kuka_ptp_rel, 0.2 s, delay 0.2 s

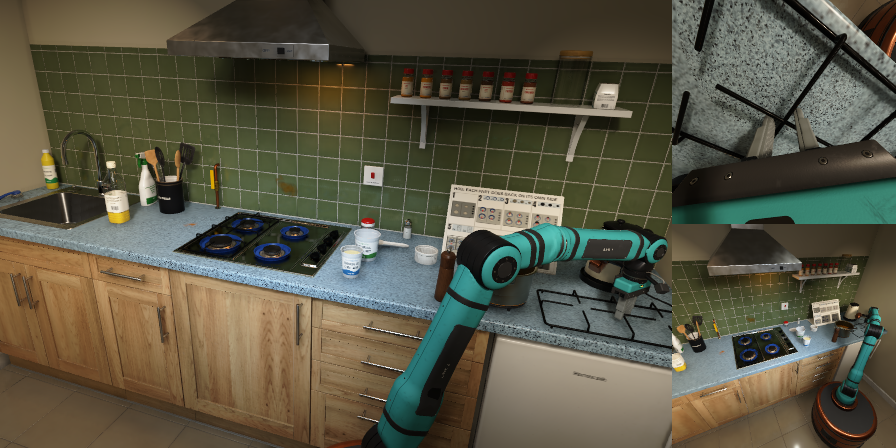R joints 33 16 82 0 83 -97, 693 -413 33, -1 1 -100, -90 43 1, 28. Base. Camera -736 -373 720, 75 55 -36, 60 -80 3

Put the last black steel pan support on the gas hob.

PTP_REL {A1 -0.17, A2 0.00, A3 -2.78, A4 0.01, A5 2.79, A6 0.17}
GRIP(0.4)
